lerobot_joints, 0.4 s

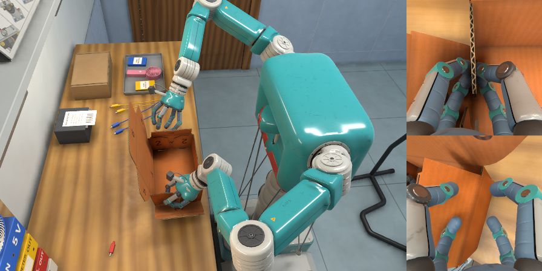R joints 110 58 -101 117 -106 34 41, 492 -68 115, 44 48 -76, -42 -64 -65, 51, tips 0 -32 123, 32 0 123, 0 32 123, -32 0 122. L joints 83 57 -87 129 -143 79 56, 491 179 27, 70 0 -72, 51 -70 50, 0, tips 0 6 121, 8 0 123, 0 -8 122, -7 0 122. Torso joints 375. Base. Camera 474 725 958, -11 -65 -75, -99 12 3
{"right_j1.pos": 110.4, "right_j2.pos": 57.7, "right_j3.pos": -101.2, "right_j4.pos": 117.3, "right_j5.pos": -105.6, "right_j6.pos": 34.4, "right_j7.pos": 41.5, "right_grip.pos": 41, "right_thumb_x.pos": 0.0, "right_thumb_y.pos": -32.4, "right_thumb_z.pos": 123.1, "right_index_x.pos": 32.2, "right_index_y.pos": 0.0, "right_index_z.pos": 123.0, "right_middle_x.pos": 0.0, "right_middle_y.pos": 32.3, "right_middle_z.pos": 123.3, "right_ring_x.pos": -31.9, "right_ring_y.pos": 0.0, "right_ring_z.pos": 122.5, "left_j1.pos": 83.1, "left_j2.pos": 57.0, "left_j3.pos": -87.1, "left_j4.pos": 128.6, "left_j5.pos": -143.2, "left_j6.pos": 78.9, "left_j7.pos": 55.8, "left_grip.pos": 0, "left_thumb_x.pos": 0.0, "left_thumb_y.pos": 6.2, "left_thumb_z.pos": 121.3, "left_index_x.pos": 8.2, "left_index_y.pos": 0.0, "left_index_z.pos": 122.5, "left_middle_x.pos": 0.0, "left_middle_y.pos": -7.7, "left_middle_z.pos": 121.6, "left_ring_x.pos": -7.3, "left_ring_y.pos": 0.0, "left_ring_z.pos": 122.5, "t1.pos": 375.5, "forward.pos": 0.0, "left.pos": 0.0, "turn_left.pos": 0.0}

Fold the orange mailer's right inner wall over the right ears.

{"right_j1.pos": 112.4, "right_j2.pos": 45.5, "right_j3.pos": -102.0, "right_j4.pos": 117.2, "right_j5.pos": -122.0, "right_j6.pos": 50.4, "right_j7.pos": 61.4, "right_grip.pos": 41, "right_thumb_x.pos": 0.0, "right_thumb_y.pos": -32.2, "right_thumb_z.pos": 123.2, "right_index_x.pos": 32.0, "right_index_y.pos": 0.0, "right_index_z.pos": 122.8, "right_middle_x.pos": 0.0, "right_middle_y.pos": 32.1, "right_middle_z.pos": 123.1, "right_ring_x.pos": -33.2, "right_ring_y.pos": 0.0, "right_ring_z.pos": 123.6, "left_j1.pos": 82.1, "left_j2.pos": 56.7, "left_j3.pos": -87.9, "left_j4.pos": 128.3, "left_j5.pos": -145.0, "left_j6.pos": 78.7, "left_j7.pos": 56.3, "left_grip.pos": 0, "left_thumb_x.pos": 0.0, "left_thumb_y.pos": -15.3, "left_thumb_z.pos": 104.9, "left_index_x.pos": -24.6, "left_index_y.pos": 0.0, "left_index_z.pos": 93.6, "left_middle_x.pos": 0.0, "left_middle_y.pos": 22.8, "left_middle_z.pos": 95.1, "left_ring_x.pos": 24.9, "left_ring_y.pos": 0.0, "left_ring_z.pos": 93.1, "t1.pos": 374.6, "forward.pos": 0.1, "left.pos": 0.0, "turn_left.pos": 0.0}
